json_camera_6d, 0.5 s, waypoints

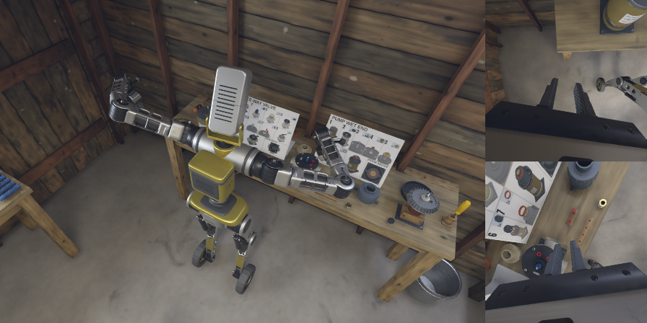R 446 -5 1534, 33 59 74, 14 74 -66, 17. L -582 -319 1659, 13 44 89, 72 58 -39, 32. Base. Camera 1352, 2 -67 -75
{"right": {"position": [0.446, -0.005, 1.534], "rotation": [0.936, -0.315, -0.159, 0.137, 0.740, -0.659], "gripper": 0.017}, "left": {"position": [-0.582, -0.319, 1.659], "rotation": [0.684, -0.688, 0.244, 0.718, 0.576, -0.390], "gripper": 0.032}, "base": [0.000, 0.000, 0.000]}

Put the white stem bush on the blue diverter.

{"right": {"position": [0.446, -0.006, 1.534], "rotation": [0.936, -0.315, -0.159, 0.138, 0.740, -0.659], "gripper": 0.017}, "left": {"position": [-0.566, -0.308, 1.646], "rotation": [0.701, -0.645, 0.305, 0.705, 0.559, -0.436], "gripper": 0.032}, "base": [0.000, 0.000, 0.000]}
